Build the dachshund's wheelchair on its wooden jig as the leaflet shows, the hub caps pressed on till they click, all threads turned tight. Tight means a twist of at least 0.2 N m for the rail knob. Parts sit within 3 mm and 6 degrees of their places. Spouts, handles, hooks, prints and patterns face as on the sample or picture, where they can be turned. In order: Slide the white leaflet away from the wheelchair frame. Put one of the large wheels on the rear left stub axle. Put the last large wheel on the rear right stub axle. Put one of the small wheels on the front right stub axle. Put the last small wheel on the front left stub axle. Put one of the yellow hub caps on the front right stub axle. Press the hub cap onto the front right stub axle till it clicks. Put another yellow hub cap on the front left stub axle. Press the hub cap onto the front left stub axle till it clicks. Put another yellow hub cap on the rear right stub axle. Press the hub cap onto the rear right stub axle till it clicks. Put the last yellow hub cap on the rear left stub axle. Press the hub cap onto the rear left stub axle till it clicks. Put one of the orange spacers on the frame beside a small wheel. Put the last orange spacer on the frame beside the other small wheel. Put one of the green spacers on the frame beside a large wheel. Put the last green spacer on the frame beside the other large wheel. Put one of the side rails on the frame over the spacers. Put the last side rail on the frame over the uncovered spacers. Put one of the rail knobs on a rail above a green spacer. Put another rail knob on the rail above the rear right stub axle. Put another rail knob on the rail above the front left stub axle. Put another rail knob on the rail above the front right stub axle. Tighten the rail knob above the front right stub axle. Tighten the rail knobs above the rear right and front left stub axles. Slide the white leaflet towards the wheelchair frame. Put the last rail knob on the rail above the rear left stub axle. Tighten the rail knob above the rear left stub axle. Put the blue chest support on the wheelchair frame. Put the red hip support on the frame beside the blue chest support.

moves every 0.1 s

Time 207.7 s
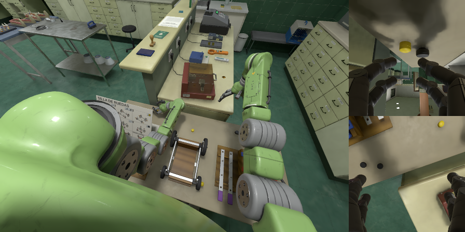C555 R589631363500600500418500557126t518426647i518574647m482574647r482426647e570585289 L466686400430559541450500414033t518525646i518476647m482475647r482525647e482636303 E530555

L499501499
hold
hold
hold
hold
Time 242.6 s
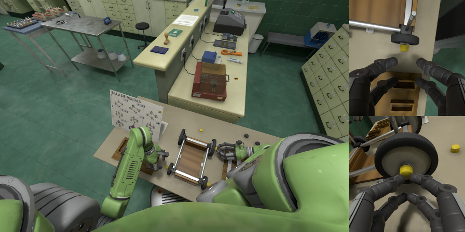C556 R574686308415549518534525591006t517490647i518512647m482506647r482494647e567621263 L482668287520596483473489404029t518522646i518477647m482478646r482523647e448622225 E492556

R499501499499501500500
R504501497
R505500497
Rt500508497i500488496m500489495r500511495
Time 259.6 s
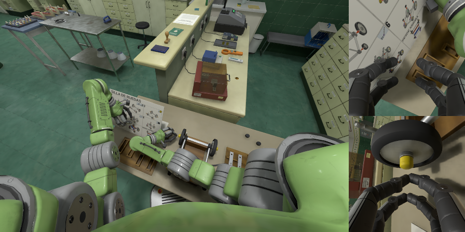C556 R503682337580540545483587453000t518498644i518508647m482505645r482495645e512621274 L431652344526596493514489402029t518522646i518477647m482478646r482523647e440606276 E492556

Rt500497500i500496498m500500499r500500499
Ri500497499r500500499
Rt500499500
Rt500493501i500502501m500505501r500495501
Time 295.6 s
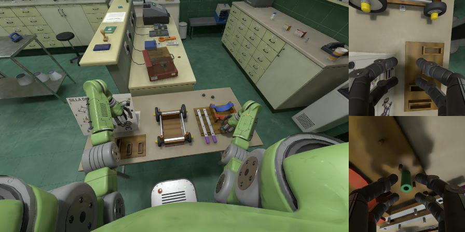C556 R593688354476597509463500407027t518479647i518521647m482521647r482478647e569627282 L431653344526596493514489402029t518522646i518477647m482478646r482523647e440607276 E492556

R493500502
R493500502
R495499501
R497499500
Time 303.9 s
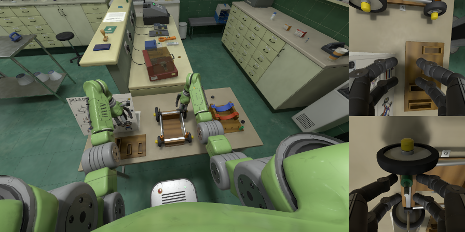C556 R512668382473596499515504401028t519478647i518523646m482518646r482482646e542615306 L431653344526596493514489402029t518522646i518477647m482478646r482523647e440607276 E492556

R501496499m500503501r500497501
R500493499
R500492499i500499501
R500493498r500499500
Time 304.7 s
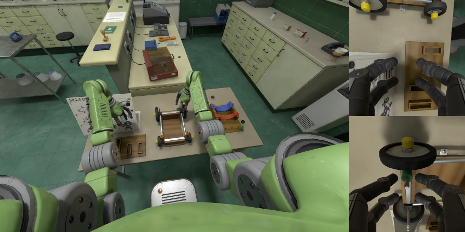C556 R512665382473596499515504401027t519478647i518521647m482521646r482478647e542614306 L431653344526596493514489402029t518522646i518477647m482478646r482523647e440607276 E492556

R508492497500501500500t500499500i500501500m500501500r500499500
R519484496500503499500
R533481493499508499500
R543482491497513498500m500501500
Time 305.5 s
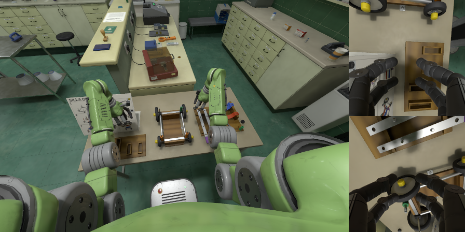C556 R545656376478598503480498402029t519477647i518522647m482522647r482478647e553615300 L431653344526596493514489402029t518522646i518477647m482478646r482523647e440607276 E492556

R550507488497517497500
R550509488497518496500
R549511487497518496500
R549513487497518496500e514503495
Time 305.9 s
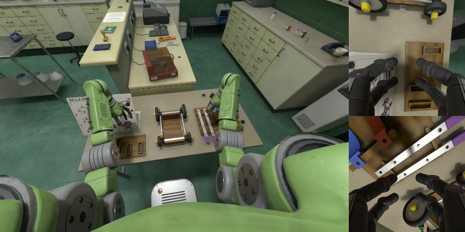C556 R567661371484599504454496411029t519477647i518522647m482523647r482478647e560617296 L431653344526596493514489402029t518522646i518477647m482478646r482523647e440607276 E492556

R548514487497518496500e514502496
R547515487497517496500
R547516487497517496500
R548515488497518495500
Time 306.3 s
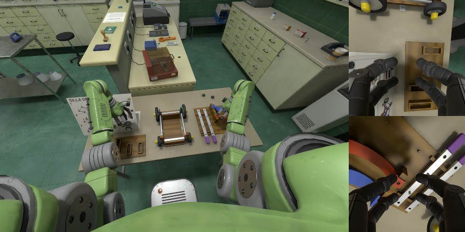C556 R588669366490599502432495427029t519477647i518522647m482523647r482478647e566619293 L431653344526596493514489402029t518522646i518477647m482478646r482523647e440607276 E492556

R548515488498518495500
R547515488498518496500
R547515487498518496500
R546514487498517495500
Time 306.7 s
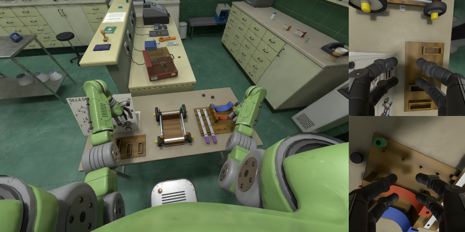C556 R610676361496600501414497449029t519477647i518522647m482523647r482478647e573621293 L431653344526596493514489402029t518522646i518477647m482478646r482523647e440607276 E492556

R544513488499514496500
R539511490499510497500
R528509492499506498500
R516506495
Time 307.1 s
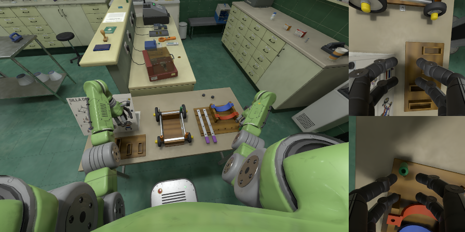C556 R625681357499600499408499461029t519477647i518522647m482523647r482478647e580620294 L431653344526596493514489402029t518522646i518477647m482478646r482523647e439607276 E492556

R506503497
hold
hold
hold
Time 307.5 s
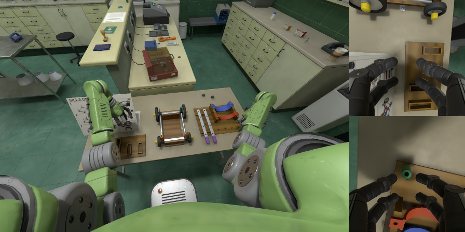C556 R626681357500600499408499461029t519477647i518522647m482523647r482478647e581620294 L431653344526596493514489402029t518522646i518477647m482478646r482523647e439607276 E492556

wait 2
R498498500
hold
R499499499
hold
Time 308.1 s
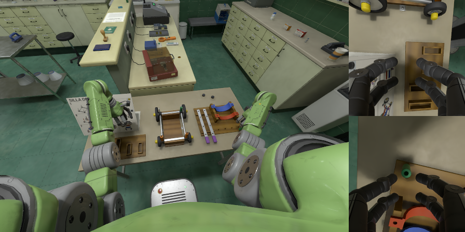C556 R626681357500600499408500460029t519477647i518522647m482523647r482478647e581620295 L431653344526596493514489402029t518522646i518477647m482478646r482523647e439607276 E492556

hold
R500509498501500500500
R500518498
R500517498
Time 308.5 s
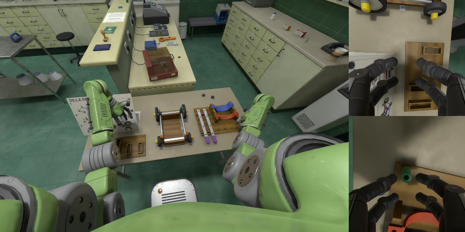C556 R626686357500600500408500461029t519477647i518522647m482523647r482478647e581621294 L431653344526596493514489402029t518522646i518477647m482478646r482523647e439607276 E492556

R499512499
R499506499
hold
hold
Rt500504500i500496500m500497500r500503500
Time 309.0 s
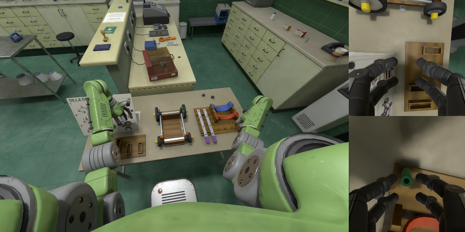C556 R626689357500600500408500461029t519477647i518522647m482522647r482478647e581622294 L431653344526596493514489402029t518522646i518477647m482478646r482523647e439607276 E492556

Rt500506500i500494500m500492500r500508500
Rt500506500m500490500r500510500
Rt500506500i500494500m500495500r500505500
Rt500503500i500497500m500498500r500502500
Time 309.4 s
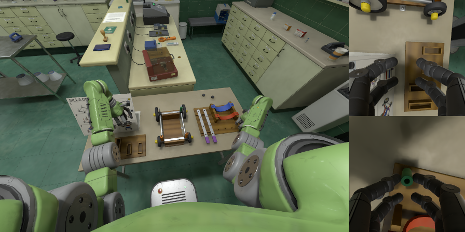C556 R626689357500600500408500461016t519484647i518517647m482514647r482486647e581622294 L431653344526596493514489402029t518522646i518477647m482478646r482523647e439607276 E492556

Rt500508497i500487495m500490496r500510496
Rt500514493i500478490m500481491r500520491
Rt500519491i500473487m500477488r500524488
Ri500474487r500517491
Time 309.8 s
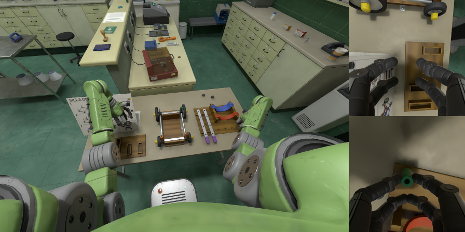C556 R626689357500600500408500460012t519486646i518514646m482506643r482495643e581622294 L431653344526596493514489402029t518522646i518477647m482478646r482523647e439607276 E492556

Rt500519491i500472486m500482490r500517490
Rm500482491r500517490
R499500499
Rt500513495i500480492m500490496r500510496
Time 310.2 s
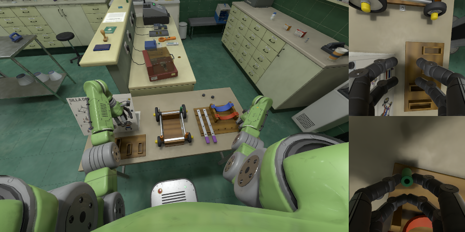C556 R626689357500600500408500461012t519486646i518514646m482506643r482495643e581622294 L431653344526596493514489402029t518522646i518477647m482478646r482523647e439607276 E492556

Rt500509497i500486495m500495499r500505499
Rm500495498r500505498
R500497499
R500490499r500505497
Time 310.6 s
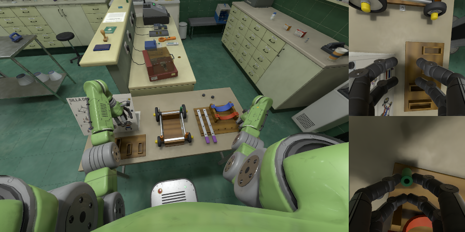C556 R626688357500600500408500460013t519486647i518515647m482506644r482494644e581622294 L431653344526596493514489402029t518522646i518477647m482478646r482523647e439607276 E492556

R498482499t499509496i500487495m500495498r500504498
R494480499m500496498
R486482500500501500500
R472482503500505500500
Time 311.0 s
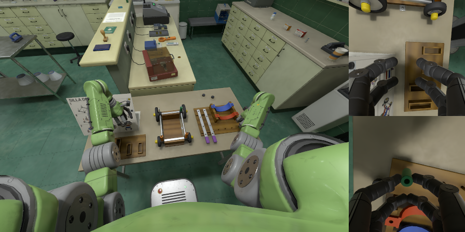C556 R622681358500600501407500462013t518486647i518515647m482506644r482494644e579621293 L431653344526596493514489402029t518522646i518477647m482478646r482523647e439607276 E492556

R460482505500510500500t500511496i500485494m500493497r500507497
R455482506500514500500t500513495i500481492m500490495r500510495
R454483506500517500500t500515493i500478490m500487493r500513493
R454484506500518501500t500517492i500476488m500485492r500515492
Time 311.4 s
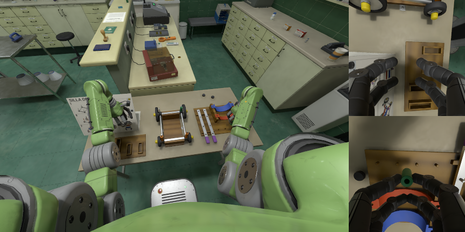C556 R603673360501600501401501483012t518486646i518514647m482506643r482495643e571623291 L431653344526596493514489402029t518522646i518477647m482478646r482523647e440607276 E492556

R454484505500519501500t500518491i500474487m500484491r500516491
R455485505500519501500t500520490i500471485m500481489r500519489
R454486506500518501500
R454486506500518501500m500481489r500519489
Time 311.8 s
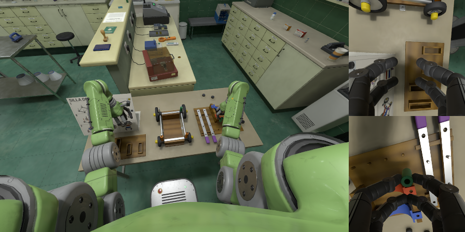C556 R582667363501600501401500512012t518487646i518514646m482505643r482495643e563624291 L431653344526596493514489402029t518522646i518477647m482478646r482523647e440607276 E492556

R454486506500519501500i500470484
R455487506500519501500
R455487506500518501500
R454487506500518501500
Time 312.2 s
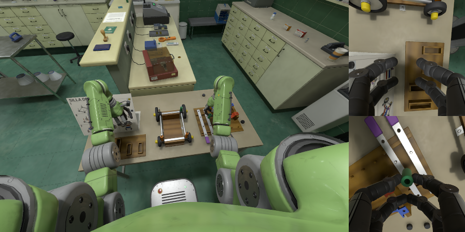C556 R562661366500600501408500539012t518487646i518514646m482505643r482495643e556624292 L431653344526596493514489402029t518522646i518477647m482478646r482523647e440607276 E492556

R454488505500518501500
R455489505500518501500
R455489506500518501500
R454489506500518501500
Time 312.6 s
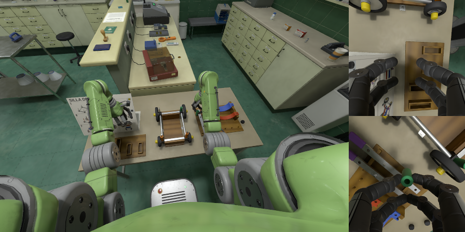C556 R542657369500600501422500563012t518487646i518514646m482505643r482495643e549622296 L431653344526596493514489402029t518522646i518477647m482478646r482523647e440607276 E492556

R454490505500518501500
R454490505500519501500
R454491505500519501500
R454492505500518501500
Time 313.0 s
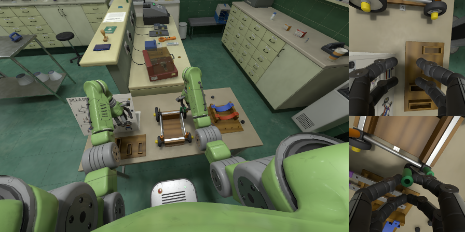C556 R522653372500600501443500582012t518487646i518514646m482505643r482495643e540619301 L431653344526596493514489402029t518522646i518477647m482478646r482523647e440607276 E492556

R454492505499518501500
R454492506500518500500
R454493505500518500500
R453494505500518501500
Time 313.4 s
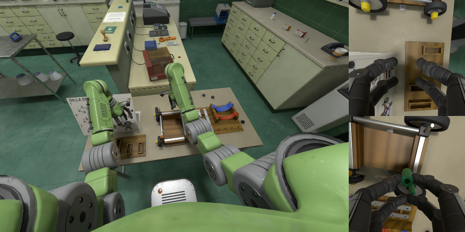C556 R501650374501600499468501595012t518487646i518514646m482505643r482495643e529615307 L431653344526596493514489402029t518522646i518477647m482478646r482523647e440607276 E492556

R454495505500517501500
R457496505501513501500
R462497504501509501500
R475500502
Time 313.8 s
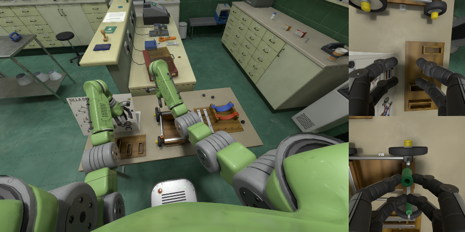C556 R482649377501600499485501599012t518487646i518514646m482505643r482495643e519610312 L432653343526596493514489402029t518522646i518477647m482478646r482523647e440607276 E492556

R488502500
R497502499i499470484
Rt501514494i499478490m500488494r500512494e500489499
Rt501509497i498485494m500495498r500505498e501489500
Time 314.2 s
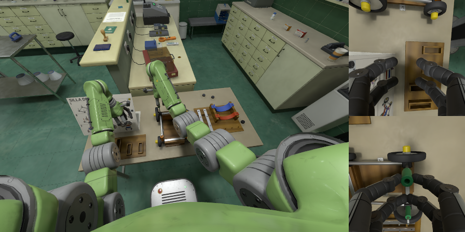C556 R480650377500600500485500599012t519486646i518514647m482505643r482495643e517609312 L432653343526596493514489402029t518522646i518477647m482478646r482523647e440607276 E492556

R502499499i498485494e501488500
Ri498485494
Ri498486495m500495498e500488500
R503499499i499487495r500505498
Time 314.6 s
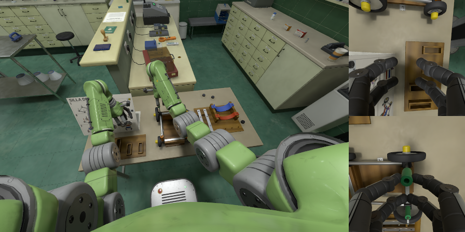C556 R480650377500600500485500599013t519486647i518514647m482506644r482494644e517609312 L432653343526596493514489402029t518522646i518477647m482478646r482523647e440607276 E492556

R504499499t499509496i499487495m500496498
Ri499487495r500504498e501488500
Ri499487495
Ri499487495e500488500
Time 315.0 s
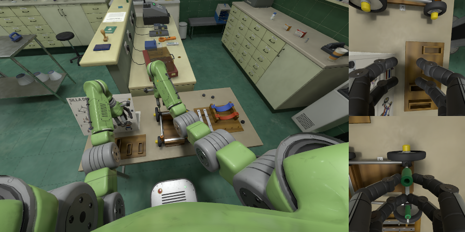C556 R481651377500600500485500599013t518486647i518515647m482506644r482494644e517609312 L432653343526596493514489402029t518522646i518477647m482478646r482523647e440607276 E492556

Rt500510496i499486494m500494498r500506498e500488500
Ri499486494
Ri499486494
R501500498i499486494
R501502498500501500500i499486494r500505497
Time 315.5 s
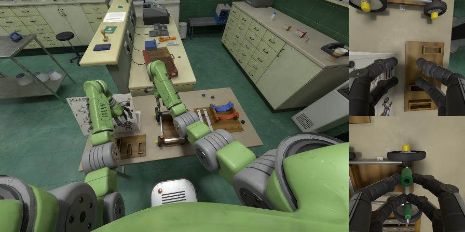C556 R481651377500600500485500599013t518486647i518514647m482506644r482494644e517609312 L432653343526596493514489402029t518522646i518477647m482478646r482523647e440607276 E492556

R501503498i499487495m500495498
R501504498t500509497i499487495r500505498
R501504498i499487495r500505498
R501504498i499487495
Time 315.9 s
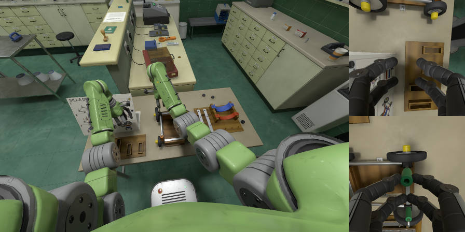C556 R481653377500600500486500599013t519485647i518514647m482506644r482494644e517610312 L432653343526596493514489402029t518522646i518477647m482478646r482523647e440607276 E492556

R501504498i499487495
R501504498i499488495m500496498r500504498
R502504499i498488495
R501504499i498488495m500497498
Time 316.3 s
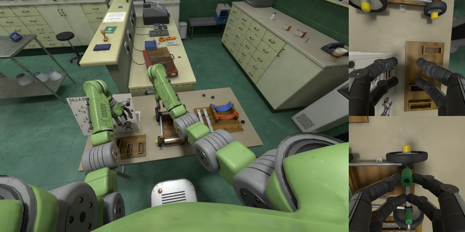C556 R481655377500600499486501599013t519486647i518514647m482506644r482494644e518611311 L432653343526596493514489402029t518522646i518477647m482478646r482523647e440607276 E492556

R501503499t500508497i498488496
Ri498488496
Ri498488496
Rt500509496i498487495
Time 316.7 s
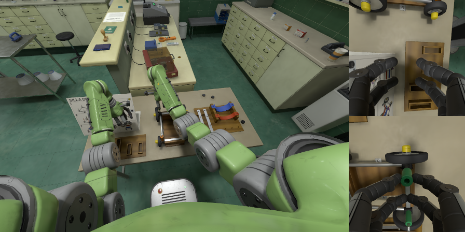C556 R481656377500600500486500599013t519486647i518515647m482507644r482494644e518611311 L432653343526596493514489402029t518522646i518477647m482478646r482523647e440607276 E492556

Ri498487495
R502502498i498487495m500496498
R502511498i498486494m500495498r500505498
R501520499t500510496i498486494m500494498
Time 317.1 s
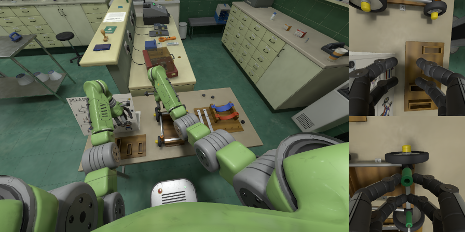C556 R481658377500600499486500599013t519486647i518515647m482507644r482494644e518612311 L432653344526596493514489402029t518522646i518477647m482478646r482523647e440607276 E492556

R501524499i498485494r500506498
R501523499t500512495i498483493m500492496r500508496
R501517498t500510496i498486494m500494497r500506497
R501510498t500506498i499491497m500497499r500503499
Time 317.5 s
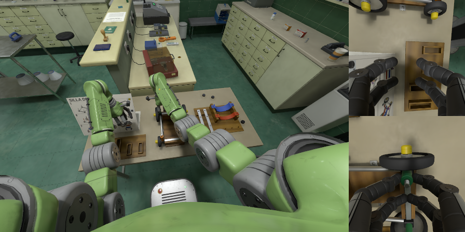C556 R481668377500600499486501599013t519486647i518514647m482506643r482494644e518614310 L432653343526596493514489402029t518522646i518477647m482478646r482523647e440607276 E492556

Rt500501500i500498500m500499500r500501500
R501500499t500499500i500501500m500501500r500499500
Rt500499500i500501500m500502500r500498500
Rt500498500i500502500m500502500r500498500
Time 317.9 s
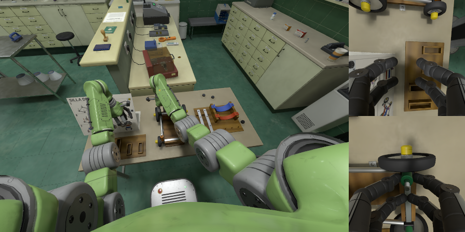C556 R480669377500600499486500599016t519484647i518516647m482508644r482493644e518614310 L432653344526596493514489402029t518522646i518477647m482478646r482523647e440607276 E492556

Rt500497500i500502500m500503500r500497500
Rt500494499i500506499m500509501r500490501
Rt500496500i500504500m500510502r500489502
Ri500503500m500509502r500491502
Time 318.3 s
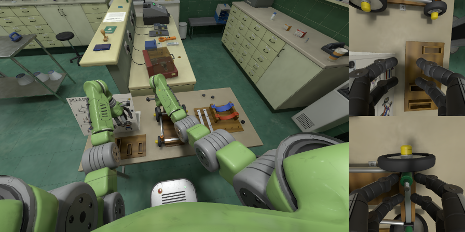C556 R481669377500600499486500599025t519479647i518520647m482515645r482485645e518614310 L432653343526596493514489402029t518522646i518477647m482478646r482523647e440607276 E492556

Rm500506501r500494501
R502498499m500504501
R502495499
R501493499
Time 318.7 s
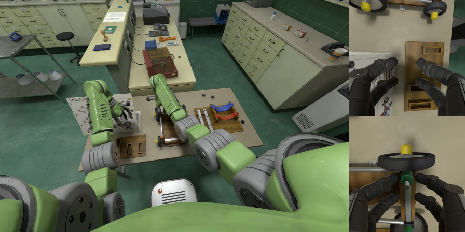C556 R481669377500600500486500599027t519479647i518521647m482521646r482479646e519614310 L432653344526596493514489402029t518522646i518477647m482478646r482523647e440607276 E492556

R501492498
R501492498
hold
hold
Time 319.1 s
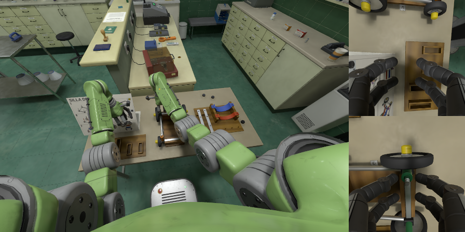C556 R481666377500600500486500599027t519479647i518521647m482521647r482479646e518614310 L432653344526596493514489402029t518522646i518477647m482478646r482523647e440607276 E492556

hold
R509491498500498500500t500496500i500504500m500504500r500496501
R519483497500495500500
R526480496500490500500
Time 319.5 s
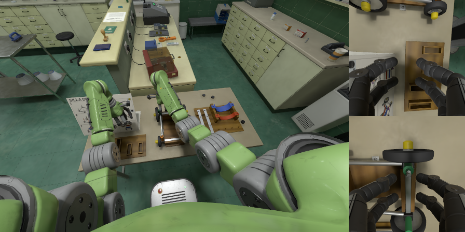C556 R484663376500600500483500598032t519476647i518524647m482524647r482476647e521615309 L432653343526596493514489402029t518522646i518477647m482478646r482523647e440607276 E492556

R531482494500484500500r500499500
R533485493500482500500
R533489492499482500500
R533492493499481500500
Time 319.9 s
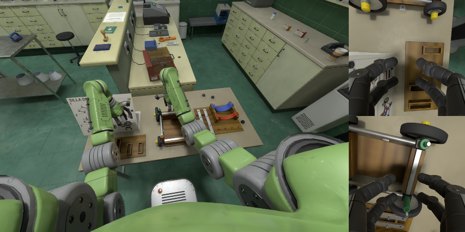C556 R497656374499600500459500591034t519475647i518525647m482525647r482475647e527619307 L431653344526596493514489402029t518522646i518477647m482478646r482523647e440607276 E492556

R533494493500481500500
R533497492500481500500
R534500491499481499500
R534502491499482499500
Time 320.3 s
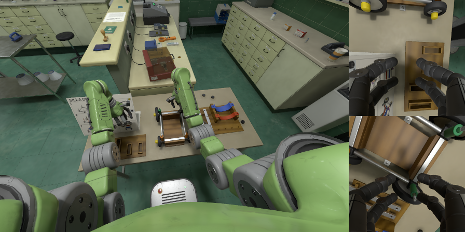C556 R512655371499600500434500575034t519475647i518525647m482525647r482475647e535621303 L431653344526596493514489402029t518522646i518477647m482478646r482523647e440607276 E492556

R533504492500482500500
R532506493500481500500
R532509493500481500500
R531511493500482500500
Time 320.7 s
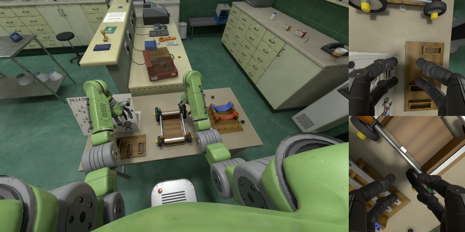C556 R526658369499600500416499554034t519475647i518525647m482525647r482475647e541623298 L431653344526596493514489402029t518522646i518477647m482478646r482523647e440607276 E492556

R530512493500482499500
R529514493500482499500
R528517493501482500500
R527518493501482500500
